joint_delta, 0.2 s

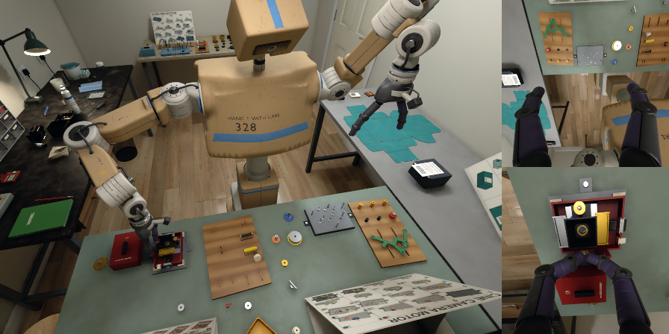R joints 70 72 -87 108 -76 -11 132, 294 -446 84, 0 0 -100, 99 -13 0, 0, tips 0 -9 144, 0 8 144. L joints 165 28 -129 105 -84 60 -123, 298 282 478, 0 0 -100, 0 -100 0, 126, tips 0 75 146, 0 -74 147. Torso joints 587. Base. Camera 773 -179 888, -69 13 -71, 20 98 -1

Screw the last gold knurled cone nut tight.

R496498499497505498509500t500526483i500462470 L499499499499500500499500 B500500500
